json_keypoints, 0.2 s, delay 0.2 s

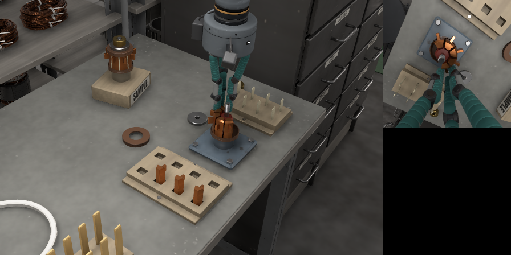R 589 76 85, 0 0 -100, 34 94 0, 13. Camera 247 849 689, 37 -69 -62, -86 -50 4
{"arm": {"points": [589.9, 76.2, 205.1, 583.8, 61.0, 85.1, 595.0, 91.6, 85.1]}}

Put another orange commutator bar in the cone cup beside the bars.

{"arm": {"points": [591.8, 75.0, 222.8, 585.7, 59.8, 102.8, 597.1, 90.4, 102.8]}}
